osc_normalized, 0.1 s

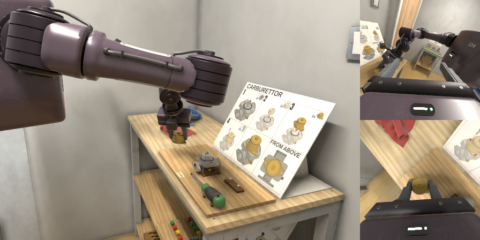R 532 5 92, 39 31 -87, 62 -78 0, 42. L 391 178 327, -14 -99 -7, -94 11 33, 110. Base. Camera -20 -769 427, 56 78 -28, 81 -58 1

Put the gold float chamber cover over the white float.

[0.001, 0.002, 0.006, 0.000, 0.000, 0.000, 0.41, 0.000, 0.000, 0.000, 0.000, 0.000, 0.000, -1.00, 0.000, 0.000, 0.000]
